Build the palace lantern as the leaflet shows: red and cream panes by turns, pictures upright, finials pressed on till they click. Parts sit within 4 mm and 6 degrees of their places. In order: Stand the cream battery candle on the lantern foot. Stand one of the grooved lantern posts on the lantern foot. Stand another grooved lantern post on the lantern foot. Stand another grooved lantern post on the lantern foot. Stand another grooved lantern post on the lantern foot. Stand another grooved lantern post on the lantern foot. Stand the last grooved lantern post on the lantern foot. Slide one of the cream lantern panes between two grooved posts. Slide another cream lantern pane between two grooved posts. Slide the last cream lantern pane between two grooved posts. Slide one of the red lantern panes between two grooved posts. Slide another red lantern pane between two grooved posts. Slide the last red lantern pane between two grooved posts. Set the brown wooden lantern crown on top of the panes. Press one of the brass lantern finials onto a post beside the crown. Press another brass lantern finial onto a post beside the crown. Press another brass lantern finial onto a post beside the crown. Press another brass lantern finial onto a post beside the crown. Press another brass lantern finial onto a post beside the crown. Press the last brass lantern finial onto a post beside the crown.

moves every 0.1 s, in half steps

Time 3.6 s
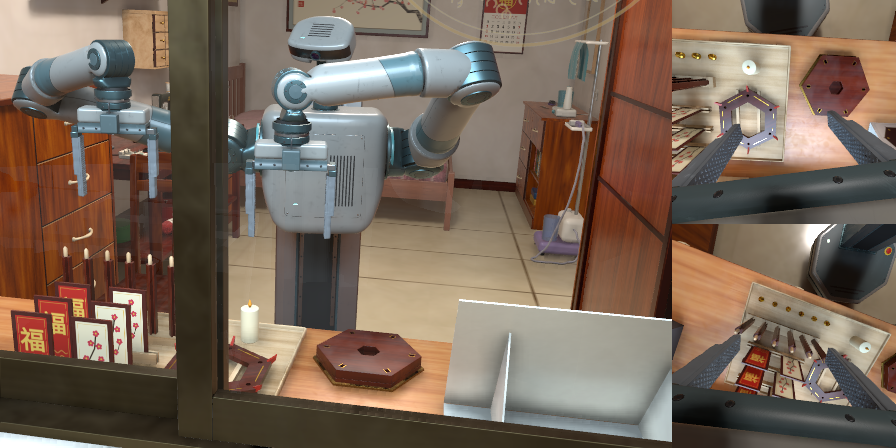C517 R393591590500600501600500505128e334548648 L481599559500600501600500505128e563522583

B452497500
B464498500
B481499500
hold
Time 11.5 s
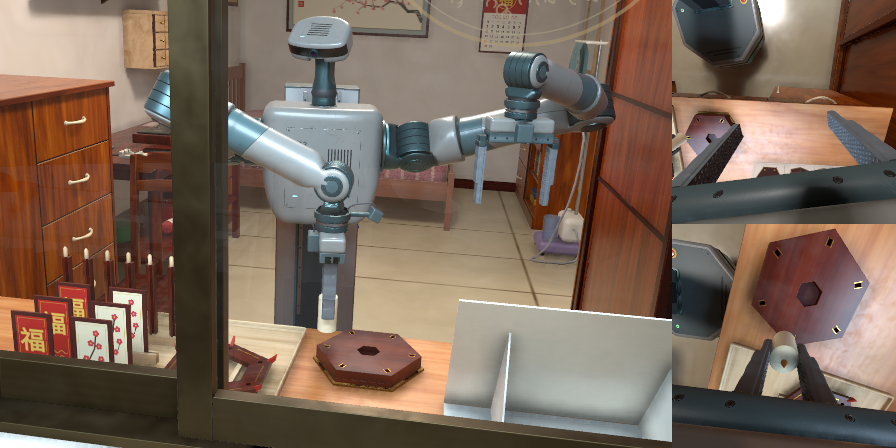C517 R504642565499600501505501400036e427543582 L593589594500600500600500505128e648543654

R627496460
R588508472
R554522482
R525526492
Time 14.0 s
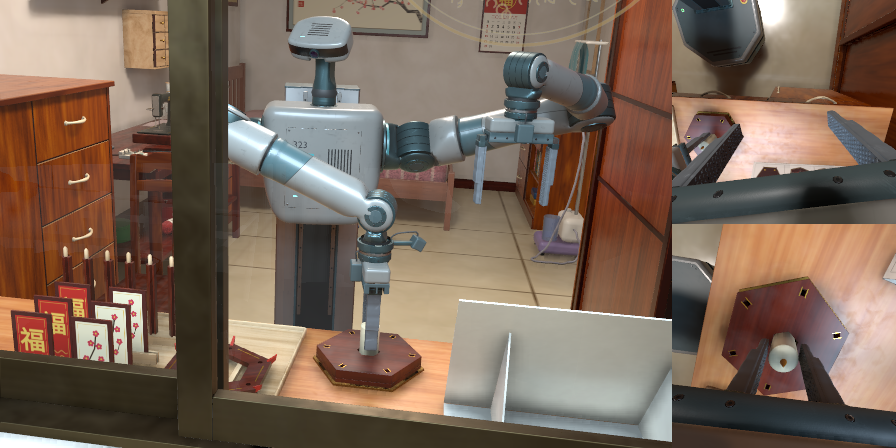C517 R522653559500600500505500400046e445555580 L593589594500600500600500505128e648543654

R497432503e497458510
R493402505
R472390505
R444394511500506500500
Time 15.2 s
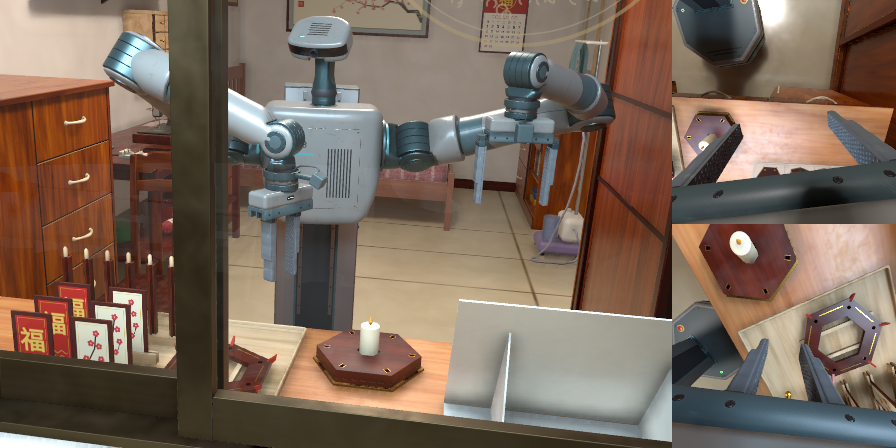C517 R474622565501600500430500429046e402526595 L593589594500600500600500505128e649543654

R318452529502604501500
R318454529502604501500e345498593
R318458529502604501500e340528593
R318464529502602501500e345546593
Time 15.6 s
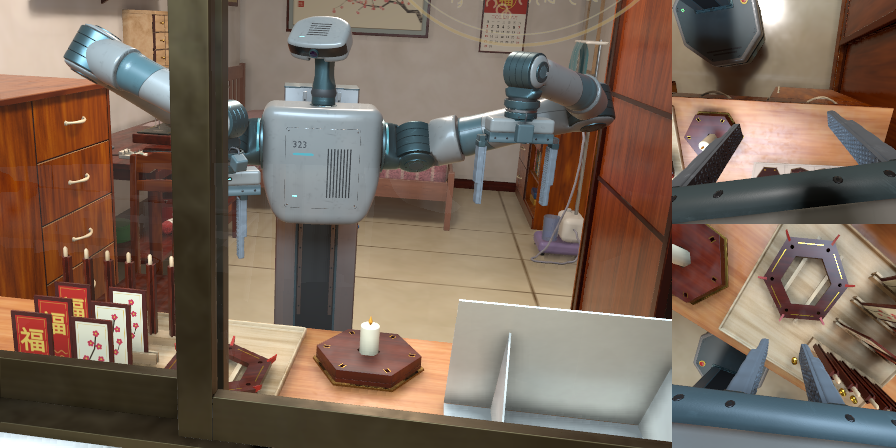C517 R446615569501600500403501476046e378524609 L593589594500600500600500505128e649544654

R333476526502588501500e360562584
R356488524502572501500e388560573
R395504517502546501500
R431514511500526503500
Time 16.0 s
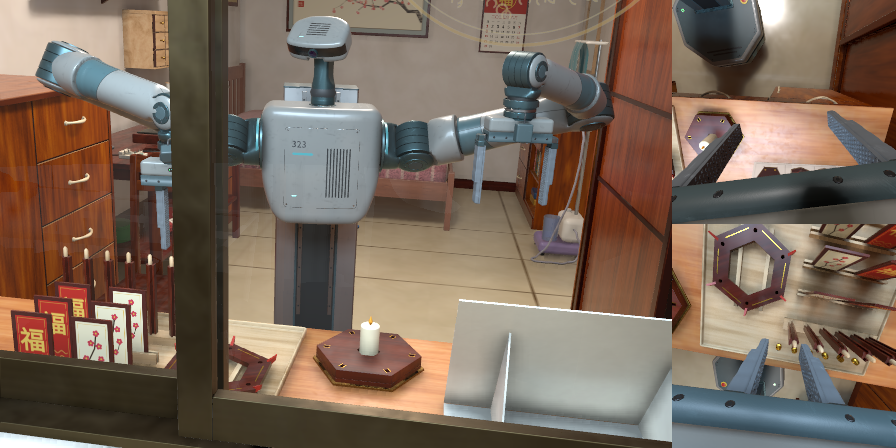C517 R425614572501600500401501512046e358532622 L593589594500600500600500505128e649544654

R465516505
hold
hold
R497500503
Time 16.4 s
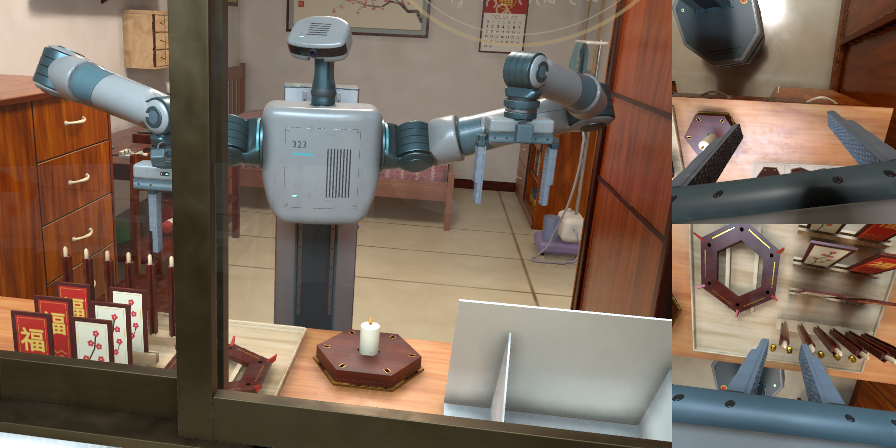C517 R423616573500600500401500515046e355535624 L593589594500600500600500505128e649544654

hold
hold
R499508502500500500486
R499518502
R499540502
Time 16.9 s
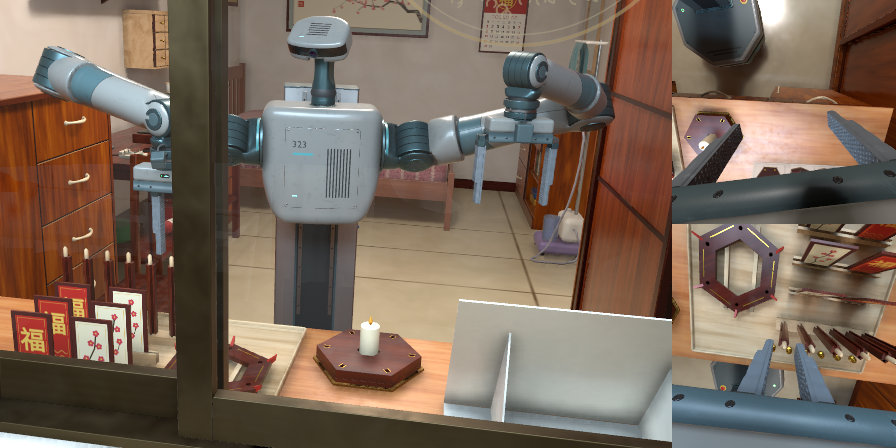C517 R422617573500600500401500515032e355535624 L593589594500600500600500505128e648543654

R499558502e494546479
R500572503e491556477
R500578503e492554478
R499566504
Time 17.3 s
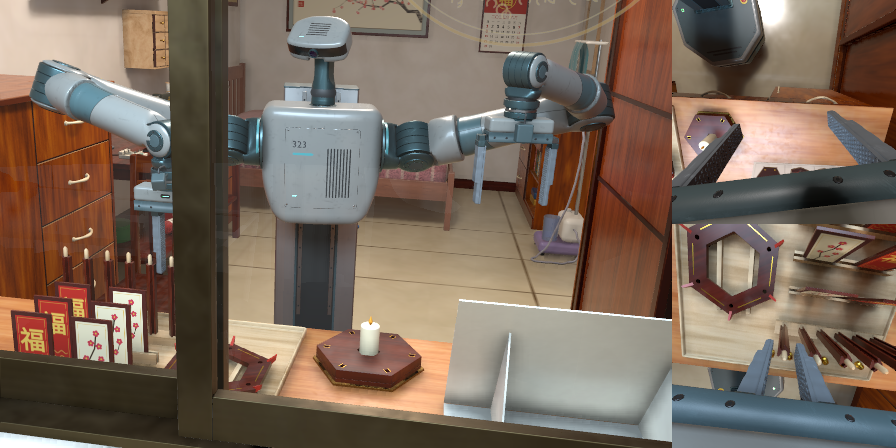C517 R422628573500600500401500515032e354542621 L593589594500600500600500505128e649544654

R499550504
hold
R499514502
hold
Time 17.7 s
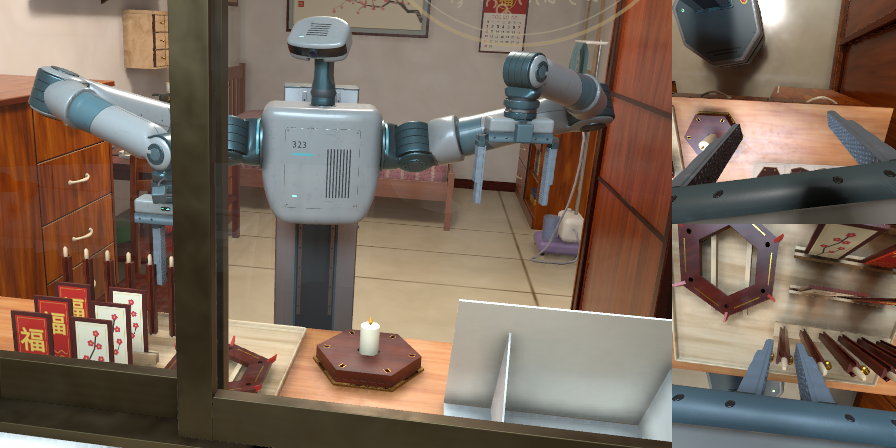C517 R422633573500600500401500515032e354545620 L593589594500600500600500505128e648544654

hold
hold
hold
R500498503500500500468
hold
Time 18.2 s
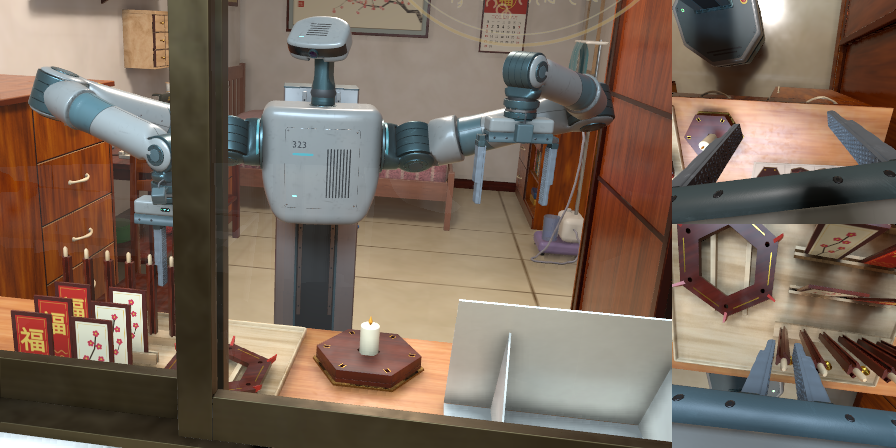C517 R422633573500600500401500515017e354545620 L593589594500600500600500505128e648544654

hold
hold
R499496502
R499484502
R499466502
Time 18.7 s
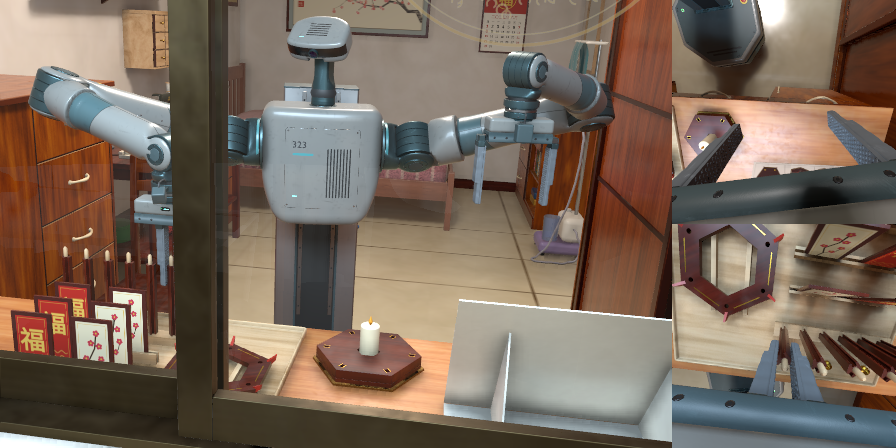C517 R422632573500600500401500515017e354545620 L593589594500600500600500505128e648544654

R504436501
R510412500
R537408497500494500500
R565420494500482500500e551448470
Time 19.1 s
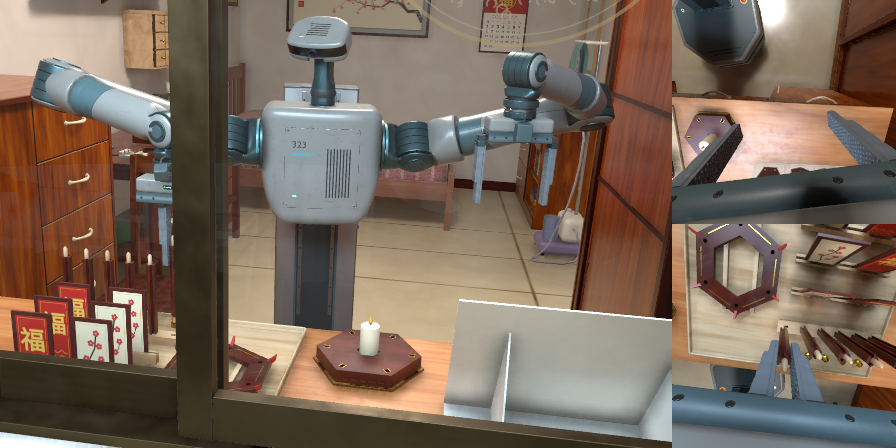C517 R425620573500600500401500514017e355541621 L593589594500600500600500505128e648544654

R594442490500454500500e573452446
R614460485500428500500
R625472484500408500500
R629478485501398498500
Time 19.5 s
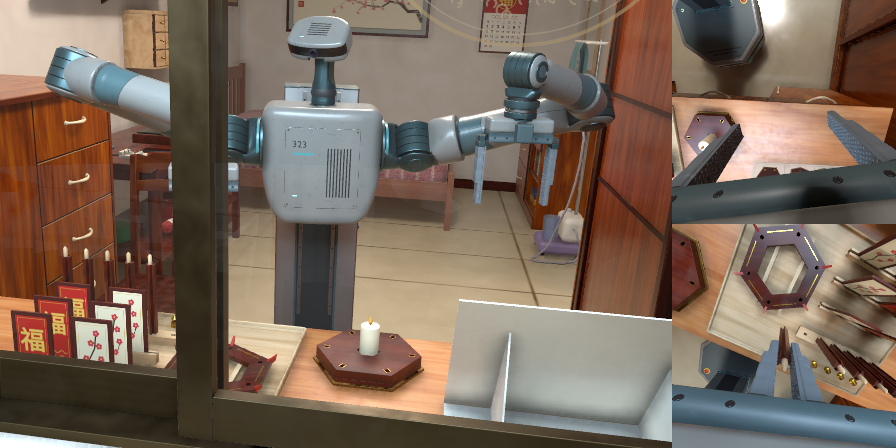C517 R442614570499600500403499478017e366534612 L593589594500600500600500505128e648543654

R629478485501396498500
R629480485500394497500e603494429
R629480485500394497500
R629480485500394497500
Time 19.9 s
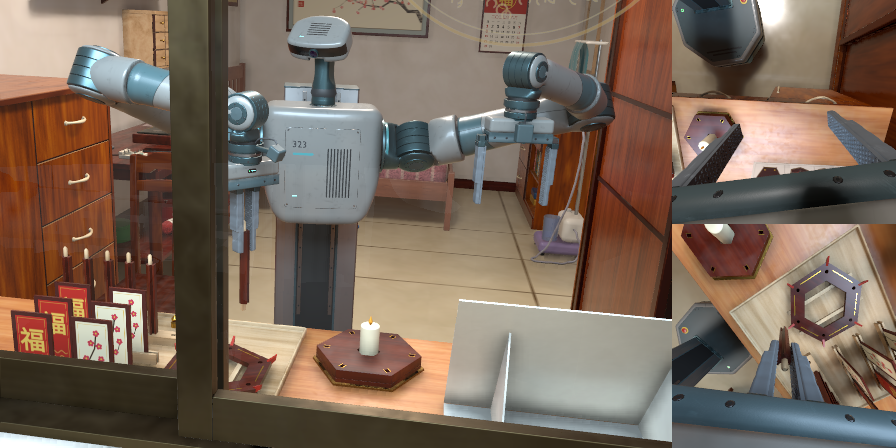C517 R461611567500600501429500429017e382533601 L593589594500600500600500505128e649543654

R629480485498394499500
R629480485498394499500
R629480485498394499500e619512448
R629478485500394497500e619514453
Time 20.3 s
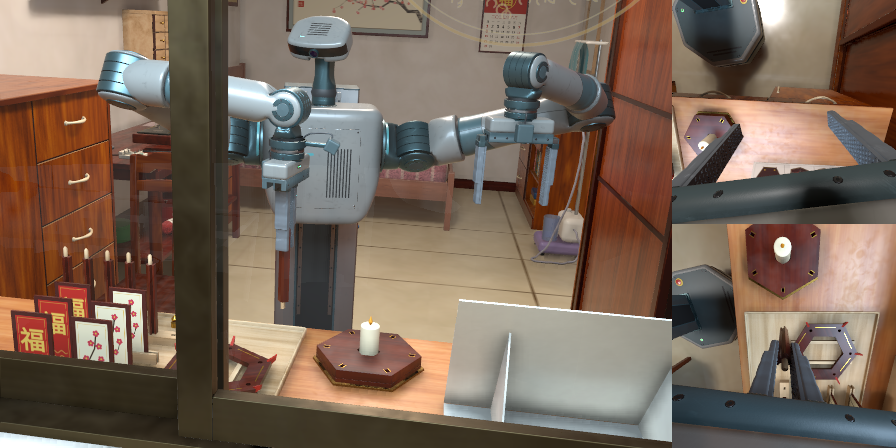C517 R481608564499600500478500402017e399534592 L593589594500600500600500505128e649543654

R629478485501392498500e623516459
R628478484498392499500e624520463
R628482484498392499500e626522467
R628484484498394499500
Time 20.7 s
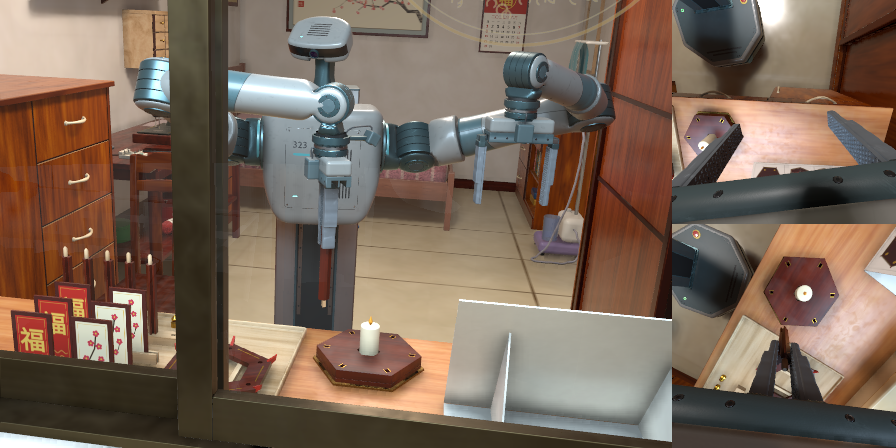C517 R501605562500600501534501406017e417536586 L593589594500600500600500505128e648544654

R629486485498394499500
R628490486498394499500
R628492486498394499500
R626496485498394499500
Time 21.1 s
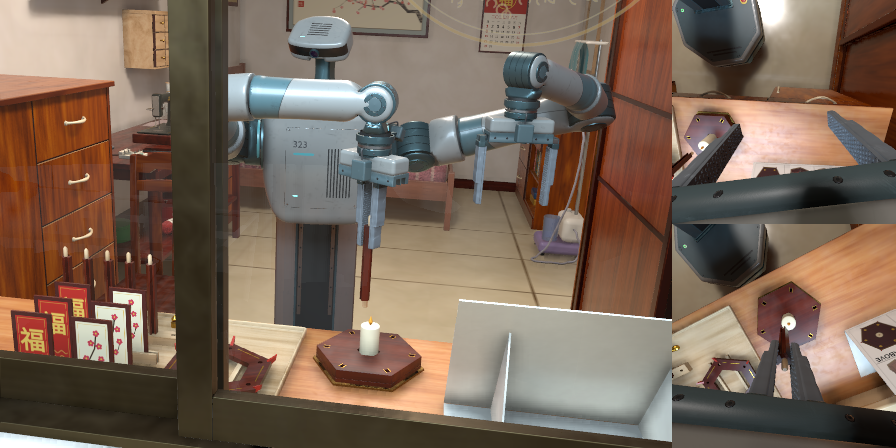C517 R521604559500600501579501438017e437540583 L593589594500600500600500505128e648543654

R625500484498396499500
R621510486498404499500
R598534488498430499500
R573562493
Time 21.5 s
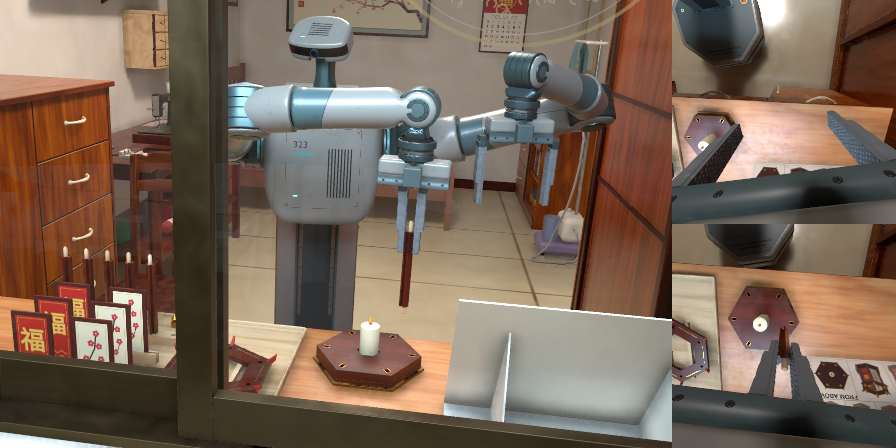C517 R539606557500600501598501481017e457546584 L593589594500600500600500505128e648543654

R539590496498482499500
R517602498
R504592501
R500572503e504538493
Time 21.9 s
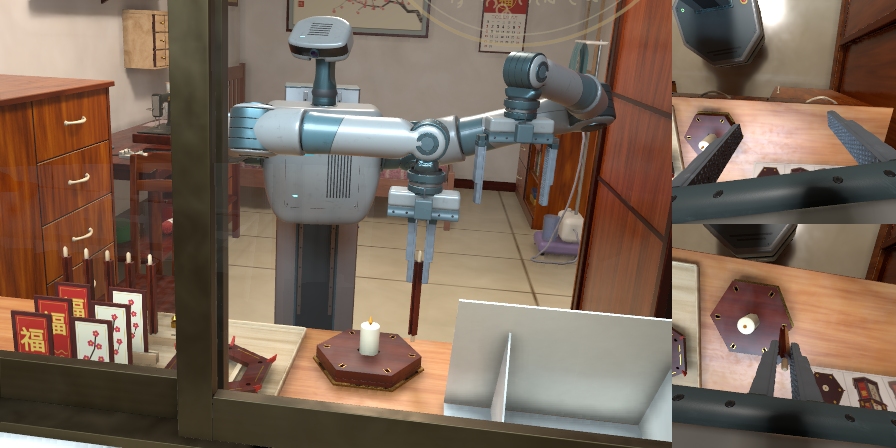C517 R543621556500600500599500485017e462554583 L593589594500600500600500505128e648543654

R500542503
R497520503
R497506503
hold
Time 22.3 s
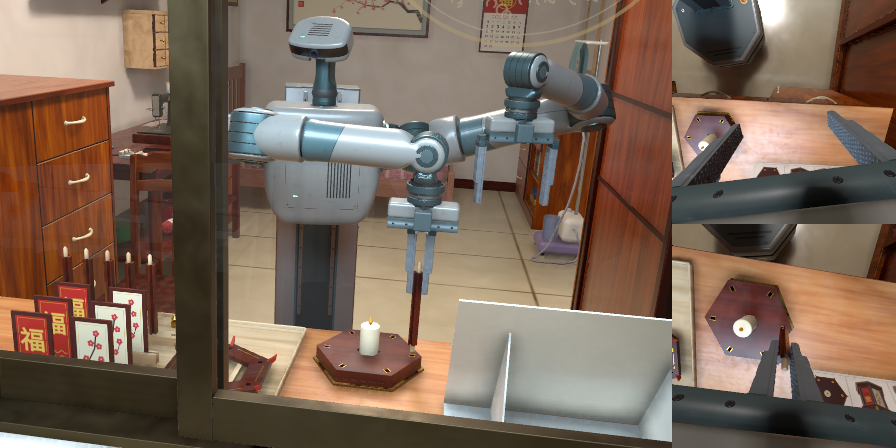C517 R543625556500600500599500485017e462556582 L593589594500600500600500505128e648543654

hold
hold
R497504500
R496512502
R496520502
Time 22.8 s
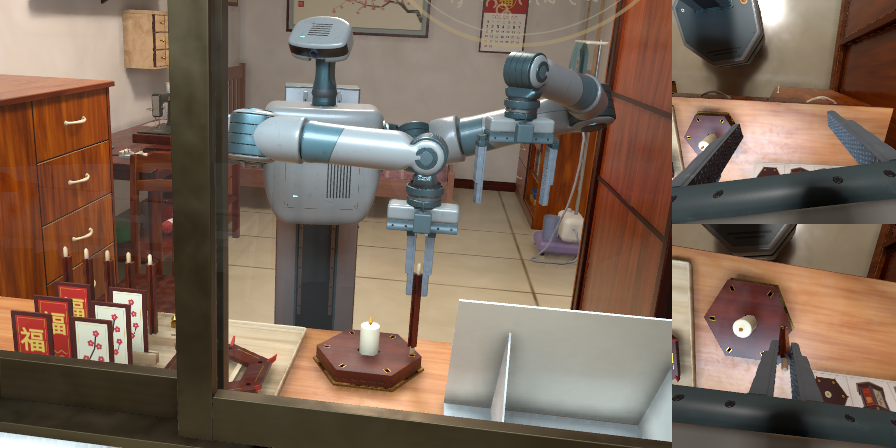C517 R543626556500600500599500485017e462557582 L593589594500600500600500505128e648543654

R496526502
R497526503
R497524503
R497516503
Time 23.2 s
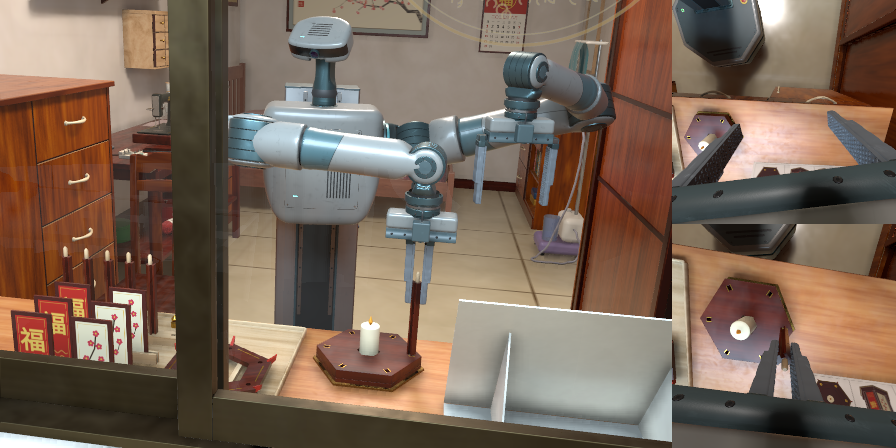C517 R543630556500600500599500485017e461559582 L593589594500600500600500505128e648543654

hold
hold
hold
R499500502500500500515
R499496502
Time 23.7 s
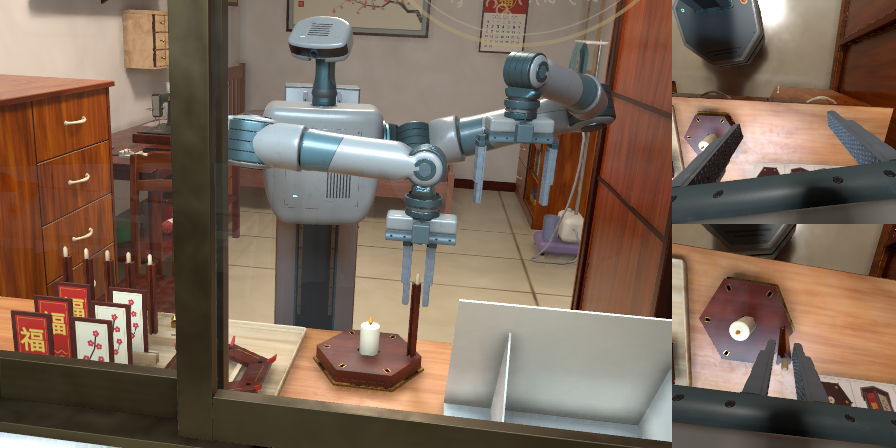C517 R543631556500600500599500485032e461560582 L593589594500600500600500505128e648543654

R499484502
R499466502
R497434503
R495406503
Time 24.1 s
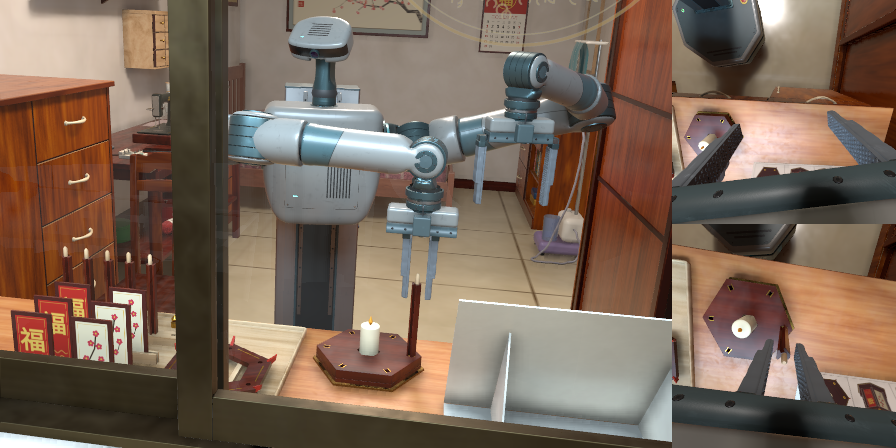C517 R543626556500600500599500485032e461558582 L593589594500600500600500505128e648543654

R479396506
R457402508
R416432514
R378458519
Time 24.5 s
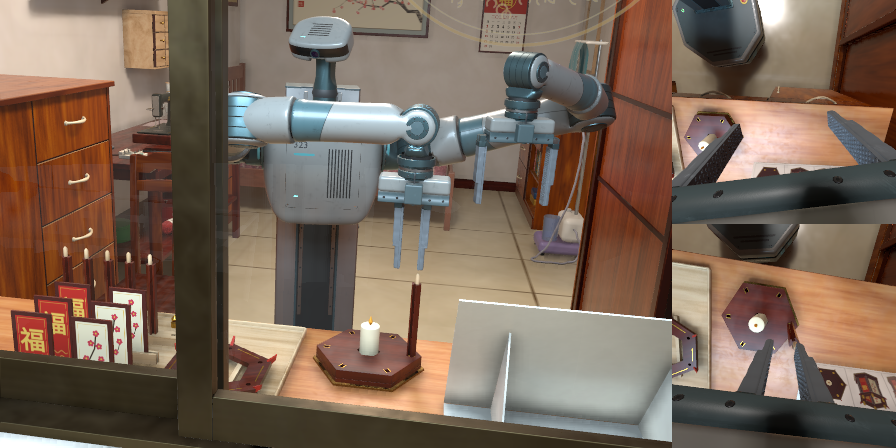C517 R536612557500600500599500485032e456550583 L593589594500600500600500505128e648543654

R344482522
R328494526e327488492
R318500529
R314502530
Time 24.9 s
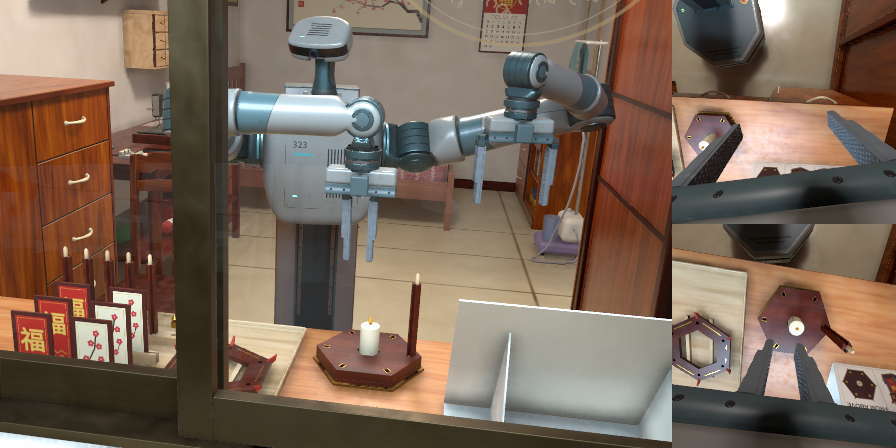C517 R511611560501600499599499485032e431547581 L593589594500600500600500505128e648543654

R314502530
R314504530
R314504530e328512545
R311504531e332512556
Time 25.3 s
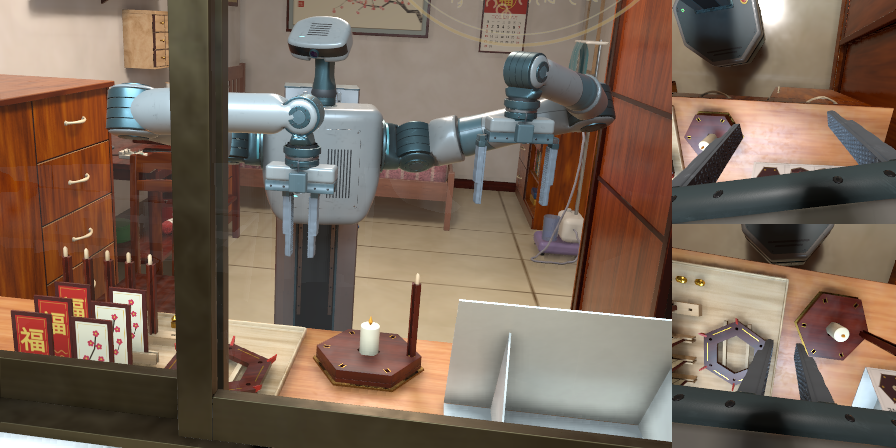C517 R483612564501600499599499485032e403548585 L593589594500600500600500505128e649544654

R311502531
R311502531
R313504532
R314504530e351528595
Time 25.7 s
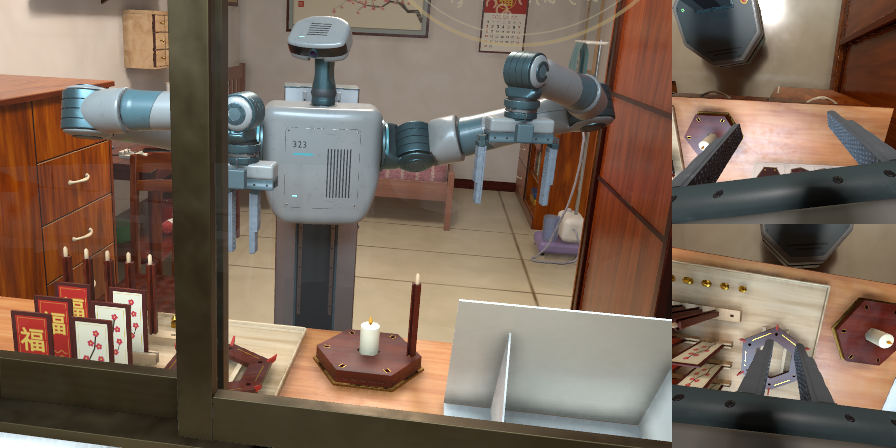C517 R455612568501600499599499485032e378551596 L593589594500600500600500505128e649544654

R312504529e359530604
R312504529e369530612
R321506528e380534614
R334510529
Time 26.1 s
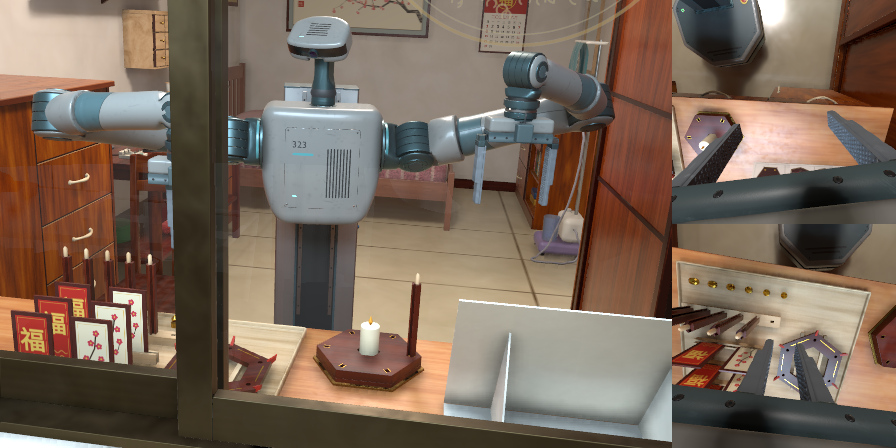C517 R427613572501600500599499485032e356555613 L593589594500600500600500505128e649544654

R367530523
R402556518
R441584511
R471600507
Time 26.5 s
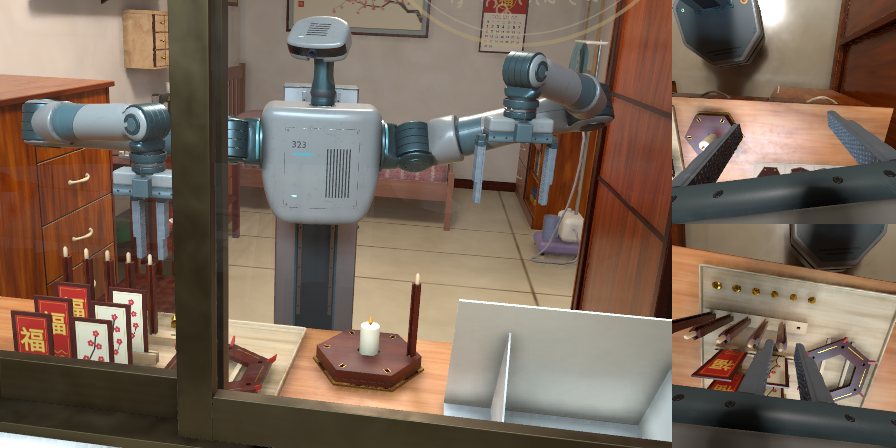C517 R412621574501600500599499485032e345562625 L593589594500600500600500505128e648544654

R489590504
R497572503
R499542502
hold
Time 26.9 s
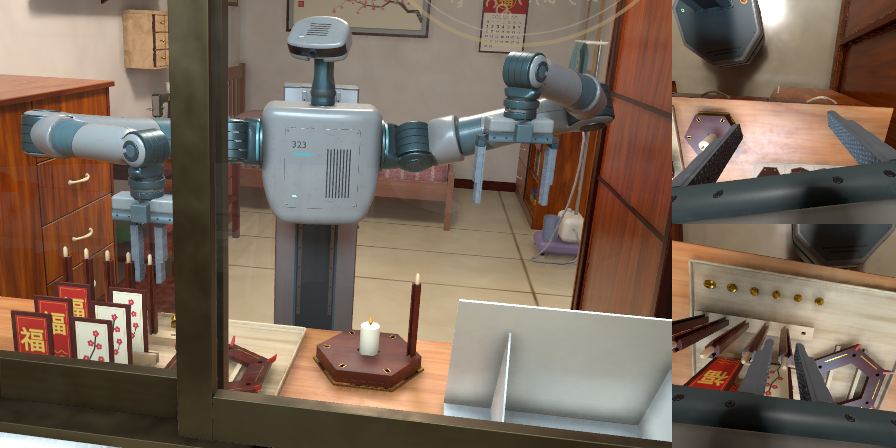C517 R411632575500600500599500485032e344568626 L593589594500600500600500505128e648544654

R500506503
R500502503
hold
hold
hold
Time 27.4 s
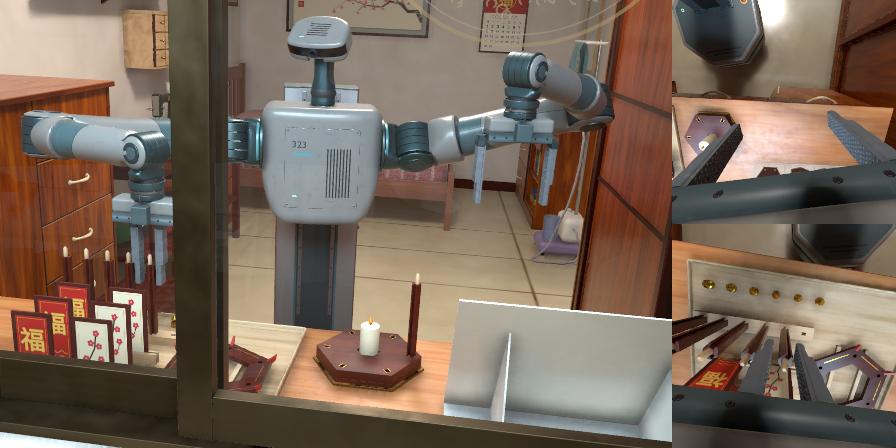C517 R411633575500600500599500485032e343568626 L593589594500600500600500505128e648544654

hold
hold
R502498501
hold
hold
R500498503500500500468
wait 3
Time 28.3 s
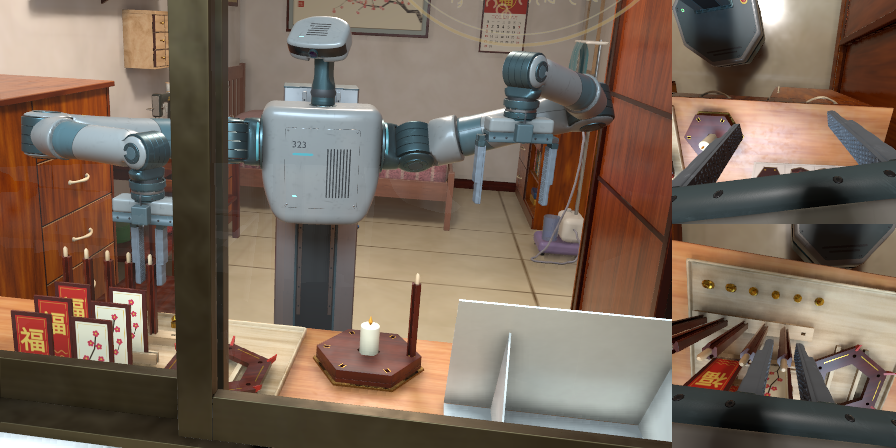C517 R411633575500600500599500485031e344568626 L593589594500600500600500505128e648544654

hold
hold
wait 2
R500492503e501492498
R500480503e501488498
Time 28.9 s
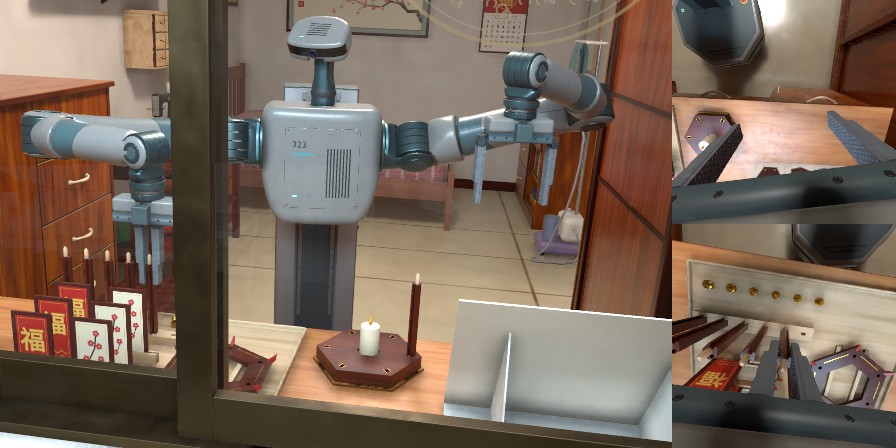C517 R411633575500600500599500485017e344568626 L593589594500600500600500505128e648544654

R502456501e505476497
R503428503
R517414501500502500500
R543422502
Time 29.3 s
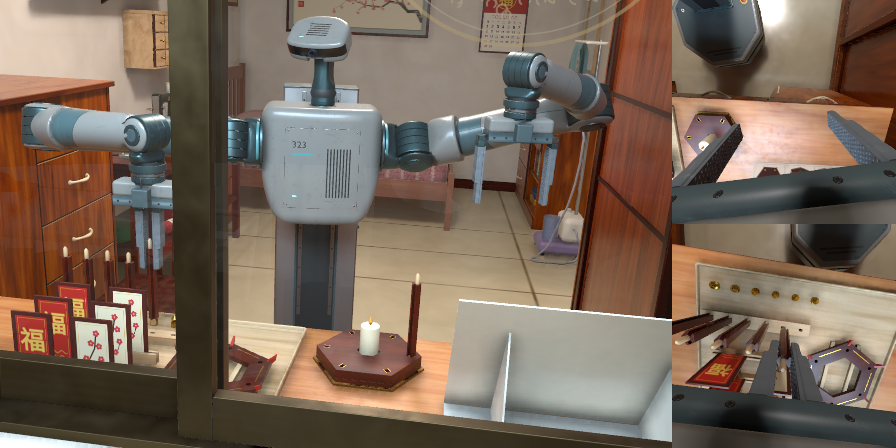C517 R412623575500600500599500485017e344564626 L593589594500600500600500505128e648544654

R577446501500518500500
R614474503500540500500
R644496502500566500500e587464404
R664508503500582500500e606460393
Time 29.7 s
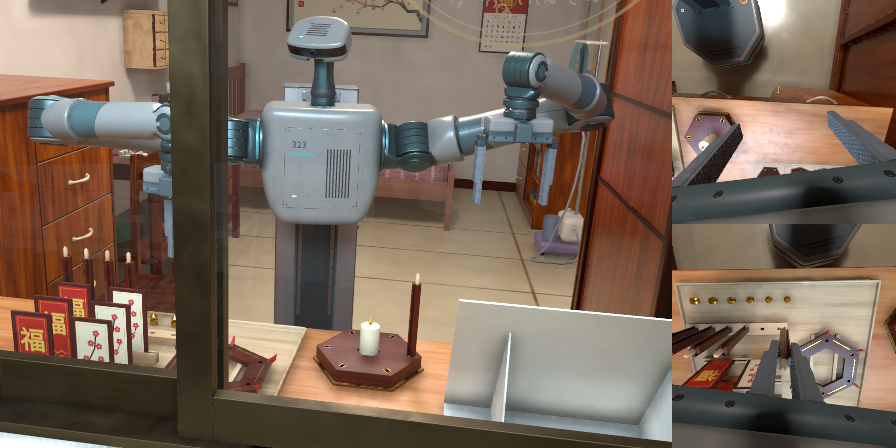C517 R429619575500600500593500464017e352559616 L593589594500600500600500505128e648544654

R674512503500590500500
R677512506500592500500
R678510504500594497500
R678508504500594497500e649464411
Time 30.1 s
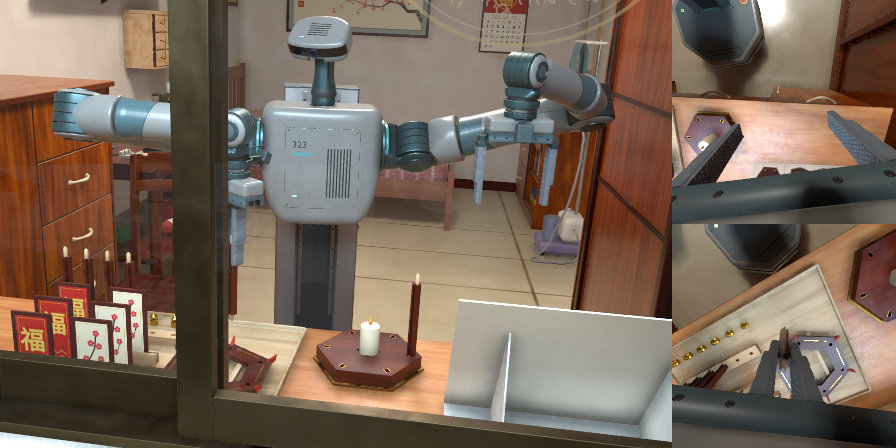C517 R456621575499600501566501425017e372553599 L593589594500600500600500505128e648544654

R678504504500594497500
R678502504498594499500
R678500504498596499500
R678502504498596499500
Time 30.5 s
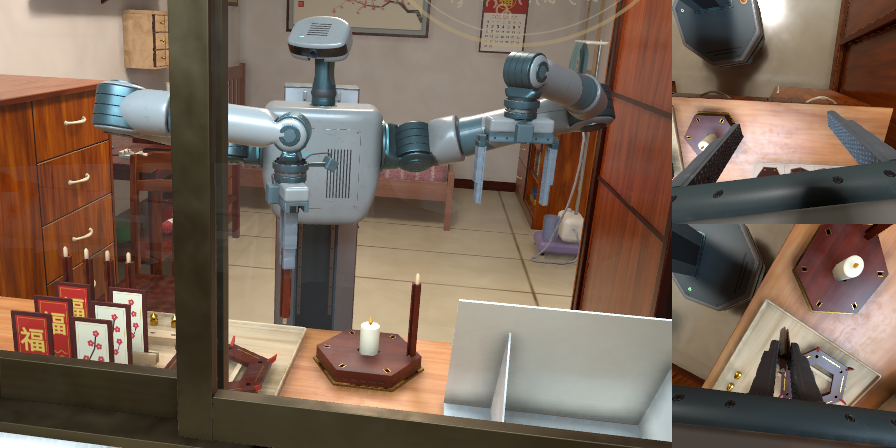C517 R483621575499600501522501402017e397547588 L593589594500600500600500505128e648544654

R679502503497596497500e674474462
R678502504497594497500e678476473
R676500503497594497500e676478485
R675500502498594499500e676484495
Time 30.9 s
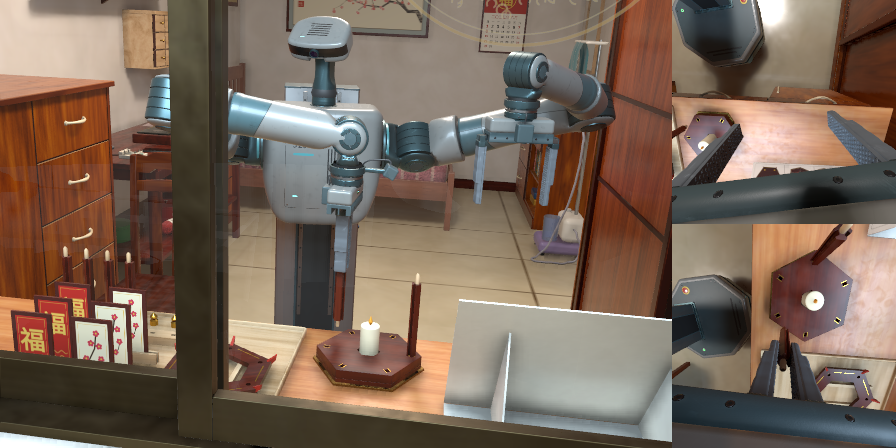C517 R510622575499600501473500404017e424543583 L593589594500600500600500505128e648543654

R664500503498586499500
R644502502498570499500
R610506502497548497500
R572514500497528497500
